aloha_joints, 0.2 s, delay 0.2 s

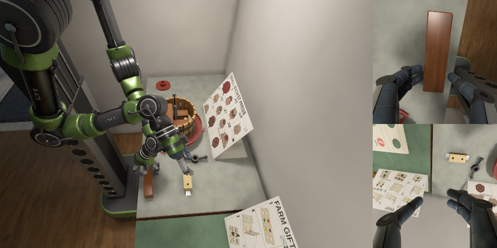R joints 2 -27 137 -47 -79 -98, 378 -329 342, 40 -14 -91, -13 97 -21, 46, tips 0 -32 146, 12 32 147, -12 31 146. L joints -65 17 47 40 -78 51, 193 -209 43, 1 -14 -99, -100 -4 0, 50, tips 0 34 145, 12 -33 147, -12 -33 146. Torso joints 816. Base. Camera 342 -641 950, 6 63 -78, 100 -8 1
[-1.139, 0.291, 0.823, 0.707, -1.362, 0.889, 0.40, 0.000, 0.034, 0.145, 0.012, -0.033, 0.147, -0.012, -0.033, 0.146, 0.034, -0.464, 2.395, -0.819, -1.383, -1.711, 0.37, 0.000, -0.032, 0.146, 0.012, 0.032, 0.147, -0.012, 0.031, 0.146, 0.816, 0.000, 0.000, 0.000]

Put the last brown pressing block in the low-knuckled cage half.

[-1.138, 0.293, 0.817, 0.706, -1.359, 0.885, 0.26, 0.000, 0.026, 0.145, 0.012, -0.026, 0.147, -0.012, -0.026, 0.146, 0.034, -0.464, 2.395, -0.818, -1.382, -1.711, 0.37, 0.000, -0.032, 0.146, 0.012, 0.032, 0.147, -0.012, 0.031, 0.146, 0.816, 0.000, 0.000, 0.000]
